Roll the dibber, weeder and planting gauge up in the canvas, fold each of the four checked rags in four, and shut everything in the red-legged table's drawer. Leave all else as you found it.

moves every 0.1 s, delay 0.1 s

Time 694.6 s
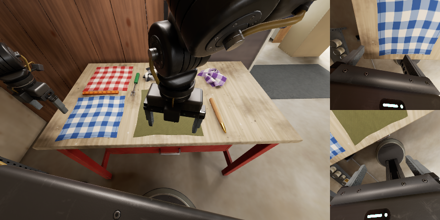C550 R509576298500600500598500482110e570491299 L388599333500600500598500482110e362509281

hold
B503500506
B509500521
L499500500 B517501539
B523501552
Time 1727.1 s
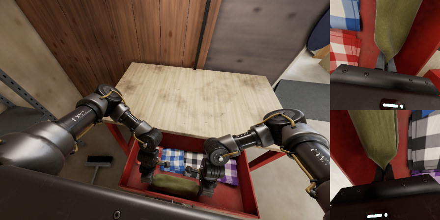C550 R548686272496597475517526595005e602589305 L483686284495597475483474405005e445589336

R499505496498500501500 L499505496
R500503497 L500503498499500500500
L500501499
R500500500
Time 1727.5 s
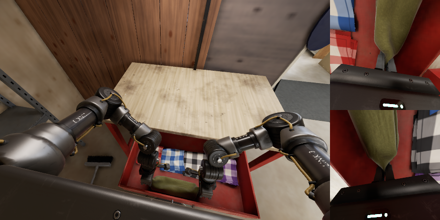C550 R548688270495596473517528595005e602590304 L483688282495596473483472405005e445591335

hold
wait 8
R500500500 L500501500
R500501500
R500503500 L500503500501500500500
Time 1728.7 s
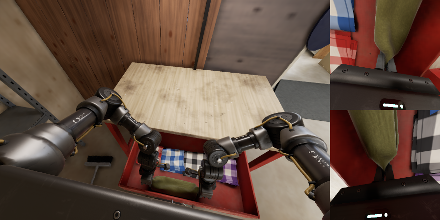C550 R548688271495596473517528595005e602591304 L483688282495596473483472405005e445591335

R500504500501500500500 L500504500
R500505500 L500506501501500500500
R500506501502500500500 L500506501501500500500
R500506502502500499500 L500506502502500500500
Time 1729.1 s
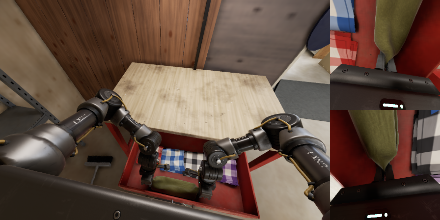C550 R548690271495597474517526595005e602592304 L483691283495596474483474405005e445592334

R501505502502500499500e500507496 L500505502502500500500
R501504503502500500500e503508494 L500504503503500499500
R501504503503500500500e504508494 L500504503503500499500e497505498
R500503503503500500500e502505496 L501503503503500499500e495507496
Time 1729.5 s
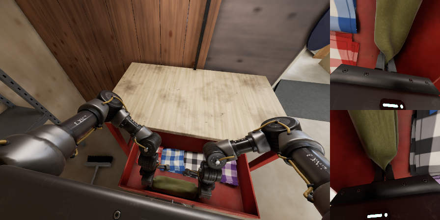C550 R548692272496597478517523596005e603595302 L483692284496597478483477404005e445594333

R501503504504500499500 L501503504503500500500e496507496
R501502504504500499500 L500502504504500500500
R501502504504500499500 L500502504505500499500
R501502503504500500500 L501502504505500499500
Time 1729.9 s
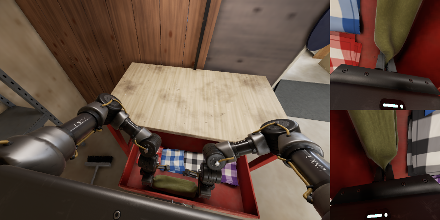C550 R548694274497598483518517597005e602596301 L484694285497599483482483403005e444596332

R501502503504500499500 L501502504504500499500
R501501503504500499500 L501502503504500499500
R500501504504500499500 L500502503504500499500
R500501503504500499500 L500501503504500500500
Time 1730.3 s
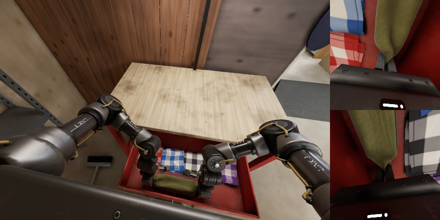C550 R549695275498599489518511598005e602597301 L484695287498599489482489402005e445597332

R500501502504500500500 L500501503504500500500
R501500502503500500500
hold
L500501500501500500500
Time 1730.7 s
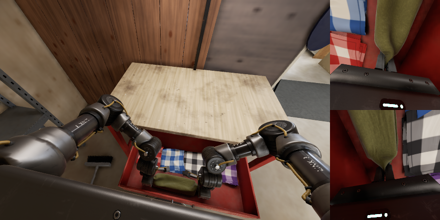C550 R549695276499600493518507598005e602597301 L484695288498600492482492402005e445597332

hold
hold
R500500500
hold
hold
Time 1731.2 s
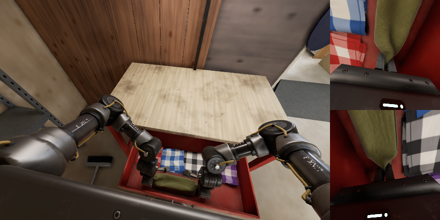C550 R549695276499600493518507598005e602597301 L484695288499600493482493402005e446597331

hold
hold
hold
hold
hold
hold
hold
hold
hold
hold
hold
hold
hold
hold
hold
hold
hold
hold
hold
hold
hold
hold
hold
hold
hold
hold
hold
hold
hold
hold
hold
hold
hold
hold
hold
hold
hold
hold
hold
L500500500
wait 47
R500500500500500500510 L499500500500500500503
R500499500500500500504
R500499500500500500508 L500500500500500500508
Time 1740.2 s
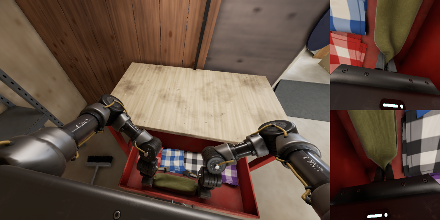C550 R549695276499600493518507598011e601597301 L484695288498600493482493402007e446597332

hold
R500499500 L500499500
hold
hold
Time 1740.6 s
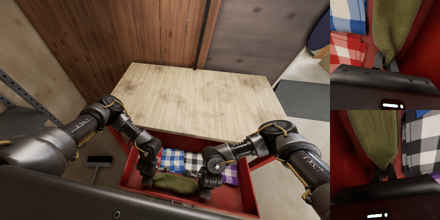C550 R549695276499600493518507598013e602597301 L484695288498600493482493402013e446597332

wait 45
R500500500500500500506 L500500500500500500506
hold
R500499500 L500499500
hold
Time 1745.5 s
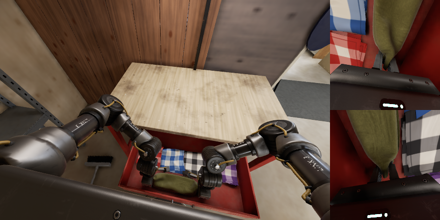C550 R549695276499600493518507598019e602597301 L484695288498600493482493402019e446597332

R500499500500500500508 L500499500500500500507
hold
R500500500500500500507 L500500500500500500507
hold
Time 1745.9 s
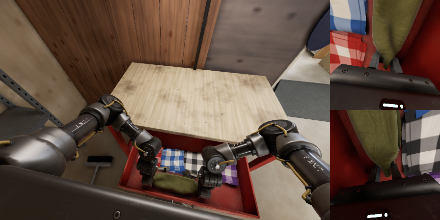C550 R549694276499600493518507598033e602597301 L484694288498600493482493402032e446597332

R501500499500500500507 L500499500500500500507
R501499499 L499499500
R502498499 L498498500
R504497500 L495498501
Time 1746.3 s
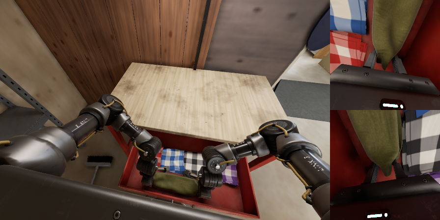C550 R549694276499600493518508598041e602597301 L484694288498600493482493402040e445597332

R507496499 L493496502
R508495499 L492495502
R509495499501500500503 L493495502500500500503
R509493499 L492493502
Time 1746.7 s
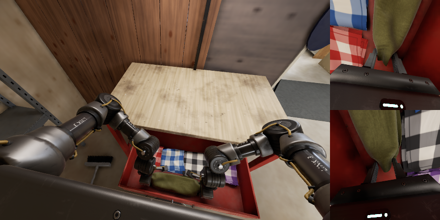C550 R552692276499600493518507598041e605595300 L481692288499600493482493402040e442595333

R508490499 L493490502
R506485500 L494485502
R505480500 L495480502
R505477501e501481509 L496476503
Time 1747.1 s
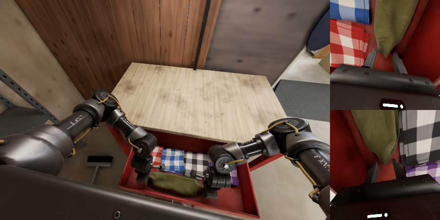C550 R555687275499600494518507598041e608591301 L478687289499600493482493402043e440591335

R504475501 L497475502
R504473502 L497473502e504478509
R504471502 L497471503e505474510
R504468502 L497469503e506472509
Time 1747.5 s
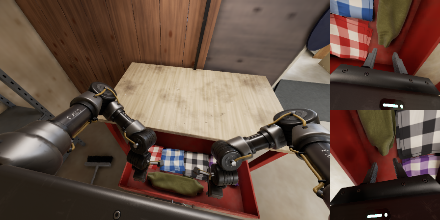C550 R557677276499600494518506598044e609582305 L477677290499600493482493402043e441582338

R503466502 L498467503501500500500
R503467502501500499500 L498467503
R503469502 L498468503
R502476501 L498475502
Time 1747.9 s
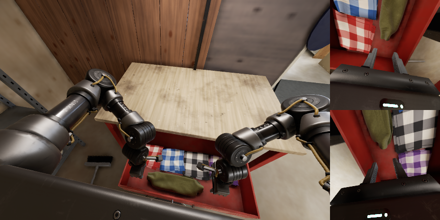C550 R558663277499600495518505598044e608570310 L476663292499600494482494402043e443570342

R501484501 L498484502
R501491500500500500500 L499492501500500500500
hold
hold
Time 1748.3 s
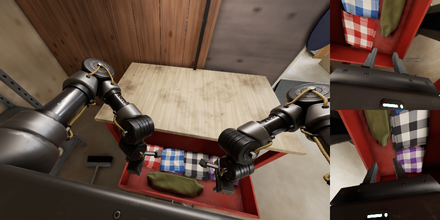C550 R559657277499600495518505598044e607565310 L475657293499600494482494402043e444566343

hold
B497500500
B487500500
B472500500
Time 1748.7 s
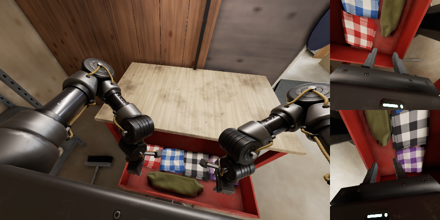C550 R559657276499600494518506598044e607565309 L475657292499600494482494402043e443565341

B459500499
B448500499
B443500499
B443500500
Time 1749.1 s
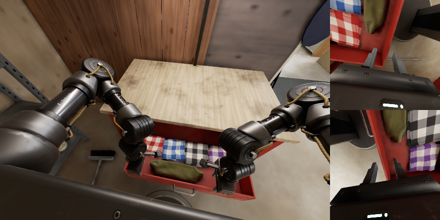C550 R559657277499600495518505598044e607565311 L475657293499600494482494402043e444566343

B448500500
B456500499
B469500499
B484500500
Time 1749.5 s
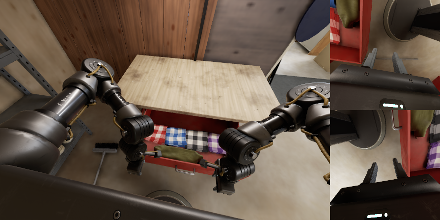C550 R559657278499600495518505598044e608566312 L476657293499600495482495402043e444566344

hold
L501501504
hold
hold
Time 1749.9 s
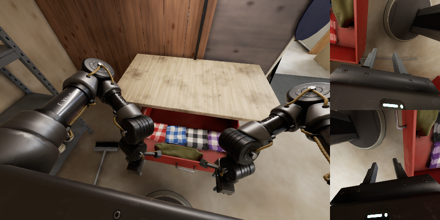C550 R559657277499600494518506598044e607565309 L475657292499600494482494402043e444565341

R500499498
hold
hold
hold
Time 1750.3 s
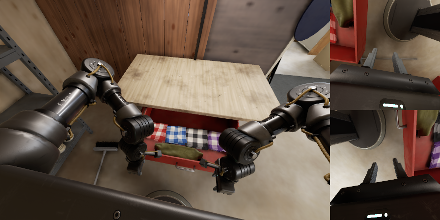C550 R559657277499600495518505598044e607565310 L476657293499600494482494402043e444566343

R496501502501500500500
R491502503503500499496
R484505507506500499500
R477507511508500499491
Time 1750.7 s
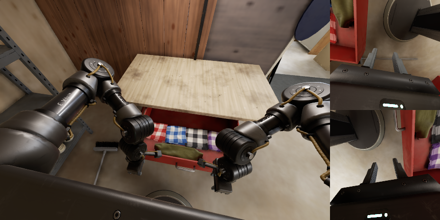C550 R555658279500600499518501598040e601567313 L475657293499600494482494402043e444566343

R471509515510500498500e439500517
R467511516511500498495e427496515
R465511517512500498500e424497509
R465511516512500498496e425497504
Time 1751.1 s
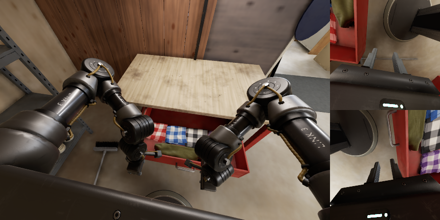C550 R543663285503599514518486597030e575567318 L476657293499600494482494402043e444566342

R470512516512500498500e433501498
R476512514510500498500e450506495
R483513511507500499500
R490514508505500499500
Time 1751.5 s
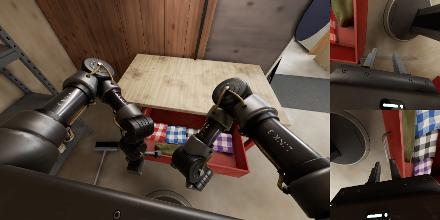C550 R532667291505596528517472594026e554568317 L476657293499600494482494402043e444565343

R496515506504500499500
R500515504503500499500
R501514503503500500500
R501512503
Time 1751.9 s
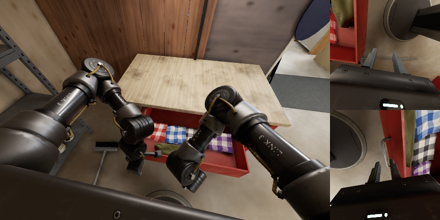C550 R531674293506594532517467593026e551574315 L476657293499600494482494402043e444565343

R501508502
R500505501501500500500
hold
hold
